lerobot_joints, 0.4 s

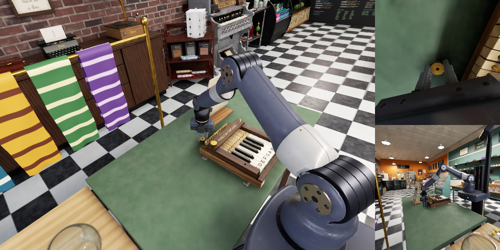R joints 21 72 57 0 51 38, 602 -207 13, 0 0 -100, -86 -51 0, 27. Torso joints 575. Base. Camera 100 379 712, 57 -55 -61, -73 -68 -6
{"j1.pos": 21.0, "j2.pos": 71.9, "j3.pos": 57.1, "j4.pos": 0.3, "j5.pos": 50.9, "j6.pos": 38.2, "grip.pos": 24, "t1.pos": 575.3, "forward.pos": 0.0, "left.pos": 0.0, "turn_left.pos": 0.0}

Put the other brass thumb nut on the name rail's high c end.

{"j1.pos": 21.3, "j2.pos": 67.0, "j3.pos": 59.2, "j4.pos": 0.3, "j5.pos": 53.6, "j6.pos": 34.8, "grip.pos": 14, "t1.pos": 575.5, "forward.pos": 0.1, "left.pos": -0.1, "turn_left.pos": 0.0}
